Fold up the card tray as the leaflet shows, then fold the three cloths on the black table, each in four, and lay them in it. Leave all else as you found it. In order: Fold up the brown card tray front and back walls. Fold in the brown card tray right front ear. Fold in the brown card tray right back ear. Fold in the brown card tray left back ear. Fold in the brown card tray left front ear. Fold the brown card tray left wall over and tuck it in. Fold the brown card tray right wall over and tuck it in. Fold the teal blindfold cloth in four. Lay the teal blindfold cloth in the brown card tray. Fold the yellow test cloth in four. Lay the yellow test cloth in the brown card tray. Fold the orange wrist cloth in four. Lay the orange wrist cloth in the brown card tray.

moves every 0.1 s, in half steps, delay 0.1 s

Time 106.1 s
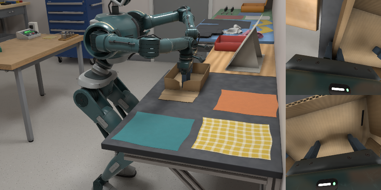C522 R552642639501600500466500406089e505578582 L564640686501600503467503406009e562569758

hold
L500506502506500498500
hold
hold
L500510502
L500512502
L500516502
L500518502
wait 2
L500522502
L500524502
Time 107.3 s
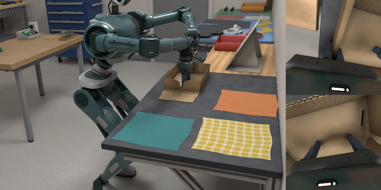C522 R552642639501600500466500406089e505578582 L564640686501600502466502406009e562569758

L500526502
L500528502
L500528502
hold
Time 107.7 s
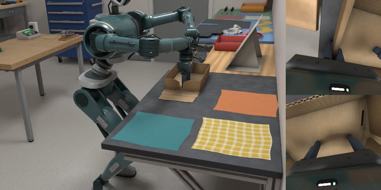C522 R552642639501600500466500406089e505578582 L564640686501600502466502406010e562569758

hold
L500528502
hold
L500528502
L500530502
hold
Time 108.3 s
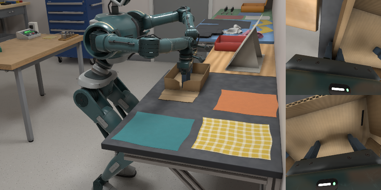C522 R552642639501600500466500406089e505578582 L564641686502600502466502406010e562569758

hold
hold
L498520502
L498514502506500500500
L500510502504500502500
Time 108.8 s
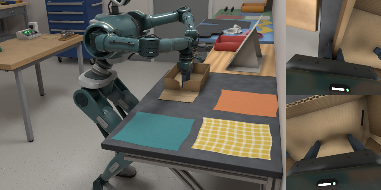C522 R552642639501600500466500406089e505578582 L565641686502600502466502406009e562570758

L500504502502500502510
L498502500500502502500
L498500496500502502507
L498496494498500502500
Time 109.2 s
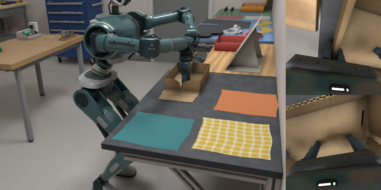C522 R552642639501600500466500406089e505578582 L564642686501600501466501406018e562570759

L498496496498500502505
L500498498
L500500498500500500508
L500500498
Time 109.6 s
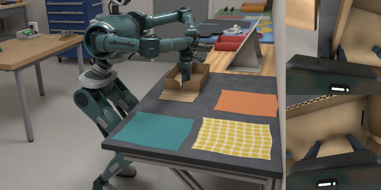C522 R552642639501600500466500406089e505578582 L564641686500600500466500406021e562570759

L500500498
L500500498
hold
hold
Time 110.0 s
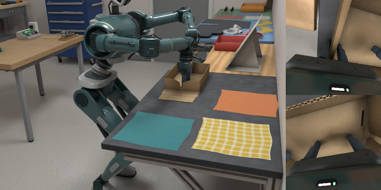C522 R552642639501600500466500406089e505578582 L564641685500600500466500406025e562570759

L500494502500500500505e498490500
L502484504
L502464502
L502446502
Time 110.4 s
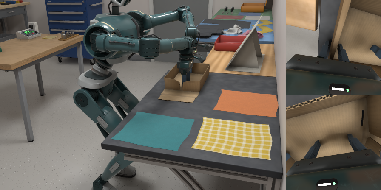C522 R552642639501600500466500406089e505578582 L564638686500600500466500406030e562568759

L500436500
L500440500
L500456498
L502472496502500500494
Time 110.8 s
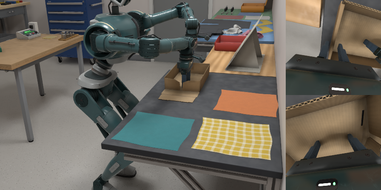C522 R552642639501600500466500406089e505578582 L564626686500600500466500406030e560564761

L504484492
L508492490
L512500490500500502494
L512506492
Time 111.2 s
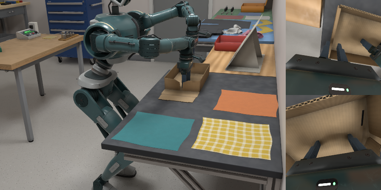C522 R552642639501600500466500406089e505578582 L565622684500600501466501406020e560562759

L508508496500500500494
L504508498e500496498
L500506500500500500496
hold
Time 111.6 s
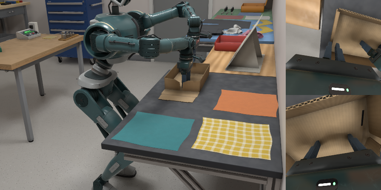C522 R552642639501600500466500406089e505578582 L566624683500600501466501406008e561562758

L500502500500500500497
hold
hold
L500506500
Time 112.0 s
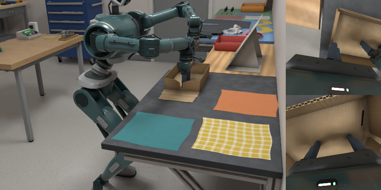C522 R552642639501600500466500406089e505578582 L566624683500600501466501406000e561562758

L500512500
L500512500
L500510500
L500510500
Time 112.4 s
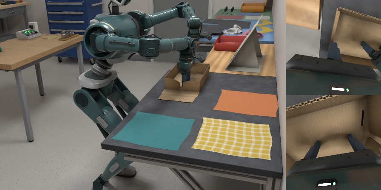C522 R552642639501600500466500406089e505578582 L566626683500600501466501406000e561563758

L500510500
L500512500
L500512500
hold
hold
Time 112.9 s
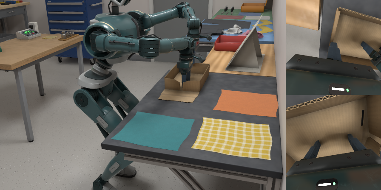C522 R552642639501600500466500406089e505578582 L566626683500600500466501406000e561563758

R502462496 L500492498
R502424494500500500497 L500474498500500502510
R500416492 L500472496
R496438492 L498484494500500500520
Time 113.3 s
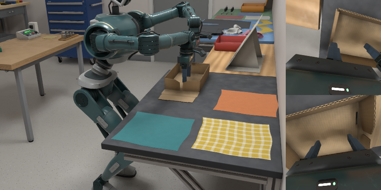C522 R552632638501600500466500406086e504574581 L566623683500600500466500406003e561562757

R498450490 L498496492
R496454486500500500494 L498498492500500500513
R488468466 L498498492
R479486444500500500495 L496498490500500500515
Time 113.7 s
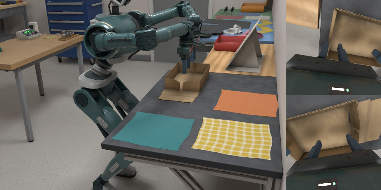C522 R551622636501600500466500406080e502569580 L566622682500600501466500406030e561561756

R475496432 L492500478
R475496430500500500495 L488502466500500500518
R475496430 L486502458e504490460
R475496428500500502496e446496465 L484502456498500500518
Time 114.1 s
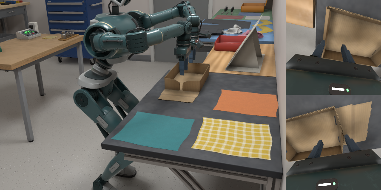C522 R546620621501600500466501406070e492569571 L564622676500600501466501406056e562561752

R475500430500500500500e448500468 L484502458
R477504436502500500497 L486506462500500500513
R477506436504500500500 L490512470
R477506436504500498497 L494520482500500500507
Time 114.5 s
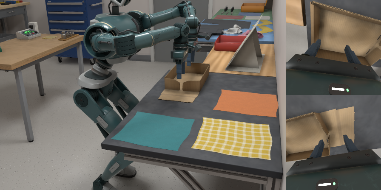C522 R541620607501600502466502406063e481570564 L561623668500600500466500406078e562560743

R477506438504500498500 L496524490
R479508440504500498500 L496526492
R488524460 L498530494
R494542480502500500500 L500534498
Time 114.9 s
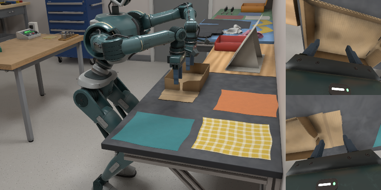C522 R536622594503600505466505406060e469573559 L560628665500600500466500406085e563562740

R498552492 L500536500
R496554492 L500538500
R498552492502500498500 L500538500
R498548492e492508498 L500536500
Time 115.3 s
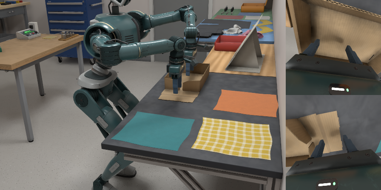C522 R535633592503600506467506406060e466577557 L560636665500600500466500406085e564566739

R498534496e498504500 L500528500e502512496
R500518498 L500518500e500502496
R500510500 L500512500e500500496
R500510500 L500512500
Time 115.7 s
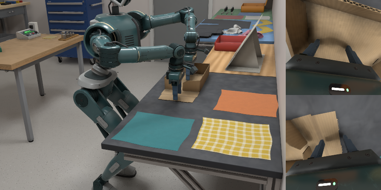C522 R535639591503600506467507406060e465579557 L560641665500600500466500406085e564568738

R500508500 L500514500
R500510500 L500514500
hold
hold
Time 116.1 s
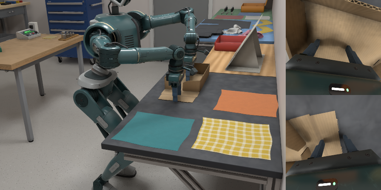C522 R535641591503600506467507406060e465579557 L560642665500600500466500406085e564569738

hold
hold
hold
R502500500
R504500500
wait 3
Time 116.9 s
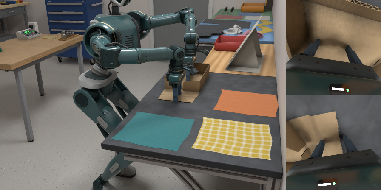C522 R535641591503600506467507406060e466579557 L560642665500600500466500406085e564569738

R498504502500500502500
R494508504
R494510504502502502500
R494508502
R496504502
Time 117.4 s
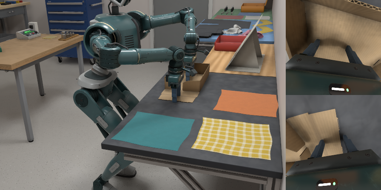C522 R534642592502600507466507406060e466580557 L560642665500600500466500406085e564569738

hold
R500504500500500502500
hold
hold
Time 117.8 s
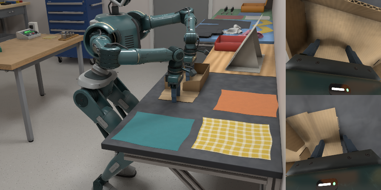C522 R534642592502600506466507406060e465580557 L560642665500600500466500406085e564569738

R502504504
R502504508
R504502510
R504502512
R506502512
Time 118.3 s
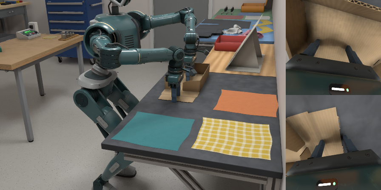C522 R534642593502600506466506406061e466580557 L560642665500600500466500406085e564569738

R504502510
R504502506
hold
hold
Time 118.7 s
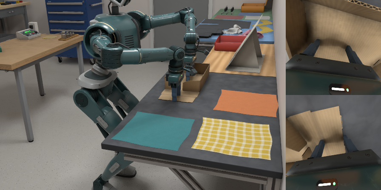C522 R535642594501600506465506406061e467580558 L560642665500600500466500406085e564569738

R504500504
R504496506
R504490506
R504486506
R504482506
R504478508
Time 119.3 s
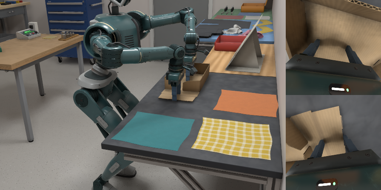C522 R535641594501600506465506406061e468579558 L560642665500600500466500406085e564569738

R504476508
R504474510
R506472512
R506470514
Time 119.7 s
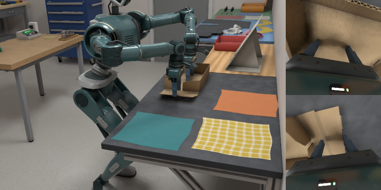C522 R535635595501600506465506406061e468578558 L560642665500600500466500406085e564569738

R508468516
R508466518
R508466520
R508468520
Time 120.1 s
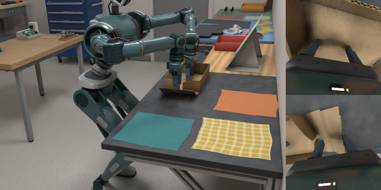C522 R536629598501600506465506406061e470576558 L560642665500600500466500406085e564569738

R510470524
R510472520
R510474520e516480508
R508478518
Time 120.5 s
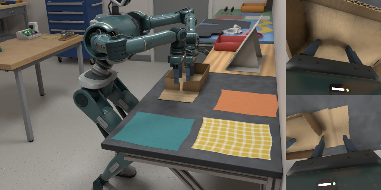C522 R538622602502600507466507406060e473573560 L560642665500600500466500406085e564569738

R506486512
hold
hold
hold
R484508500504502498500 L500512502
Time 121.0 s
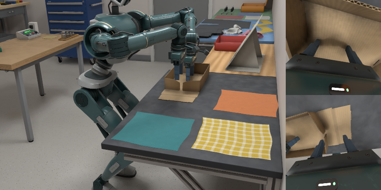C522 R538620605502600507466507406060e475571561 L560642665500600500466500406085e564569738

R468512500508504496497 L498510502
R460514500512504494500 L494510502500502500500
R460514502512504496500 L490510504500504500500
R458514502510506496500 L486510506500506502500
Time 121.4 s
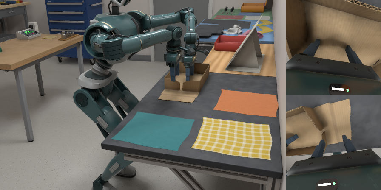C522 R533621605505599512464513408057e468573558 L560642665501600500466500406085e564569738

R458512502510506496497 L484510508500508502500
R460512502512506496500 L484510508502508502500
R460514502512504496500 L486510508500508502500
R460514502512504494500 L484510508500508502500
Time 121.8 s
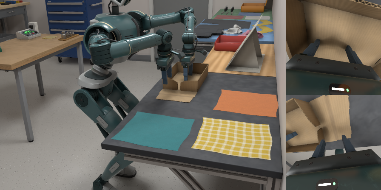C522 R524624605509598519461521410054e456576555 L558642666501600500461500408085e564568738

R460512502510506494497 L484510508500506502500
R460512502510506496500 L486510506500506502500
R460512502512504496500 L484510508500508502500
R460514502512504496500 L482510508500508502500
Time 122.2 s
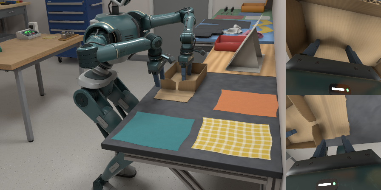C522 R516627606514595526459530414051e443578555 L555642667501600500457500410085e564568739

R458514502512506496500 L484510508500506502500
R460512502510506496500 L484510506502506502500
R460512502510504494496 L484510508500508502500
R460512502510504494500 L486510508500508502500
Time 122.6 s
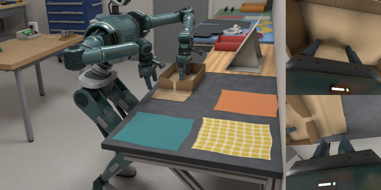C522 R507629606519592533457538418051e429580556 L553642668500600500453500412085e564568740

R460512500512506496500 L486510508502506502500
R460512500512506496500 L484508508500506502500
R460512502512504496500 L484510506500508500500
R460512502510504496500e436504531 L490510504
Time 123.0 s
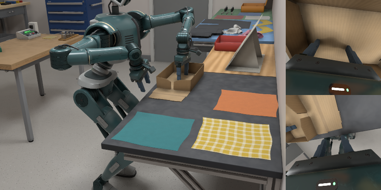C522 R498632607524589540455546424047e414580561 L550642669500600500449500414085e564568740

R464510502510504496497e440504533 L492512504
R478508500e462502522
R492502500e486500510 Le502506500
R500500500500500500500
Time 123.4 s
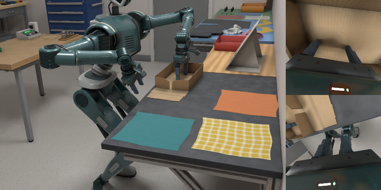C522 R491634607528585545455553428044e403580568 L549642669501600500447500415085e564569741

R502500500
hold
hold
hold
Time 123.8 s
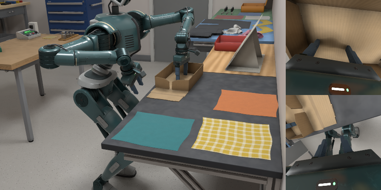C522 R491634607528585545455553428044e403581568 L549642669501600500447500415085e564569741

R500500500500498500500
R498500498500496500500 L496510504
R498502498500496500500 L490510506
R498502498500496502500 L484510508
R498502498500496502500 L480510510
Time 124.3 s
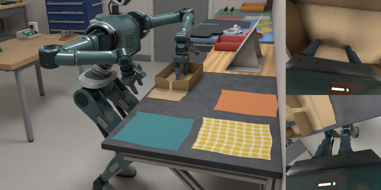C522 R491634607527585546457553427044e403581568 L549642669501600500447500415085e564569741

R500502496500496500500 L480508510e500498502
R498502498498496500500 L480508510e500498502
R498502498498496500500 L480508510e500500502
R498500498500496500500 L480508510
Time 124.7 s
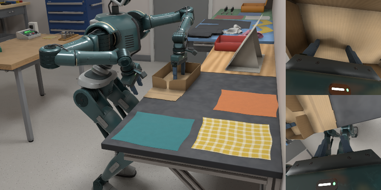C522 R490635606525585546458552426044e403580567 L546642671501600500447500415085e564568741

R500500498500496500500 L480508508
R500500498500496500500 L480508508
R498502498500496500500 L480508508
R498502498500496500500 L480508510
